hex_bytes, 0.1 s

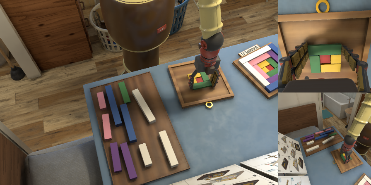R 225 1014 702, 0 100 0, -98 0 -21, 88. Camera 1046, -5 84 55, 100 6 0

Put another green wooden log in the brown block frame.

7F87FE7FA8008008003ED
